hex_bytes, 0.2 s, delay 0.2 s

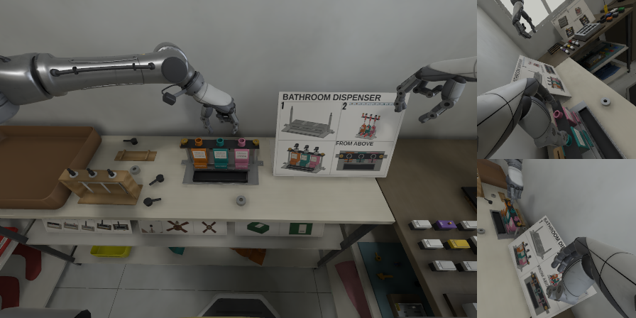R 423 321 409, 0 100 0, -55 0 83, 36, tips 14 24 134, 26 77 136, 7 77 135, -11 43 71. L -52 441 473, 1 100 1, -100 1 1, 34, tips 13 -16 134, 17 -87 136, 6 -47 80, -11 -43 71. Base. Head 1 51. Camera 648, 0 78 63, 100 0 0

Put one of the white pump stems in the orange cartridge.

800800800800800800A5B80080080080080080080080080080080080089C9C481E800800800DC08057C08008068367FB800800800800800800800800800800800
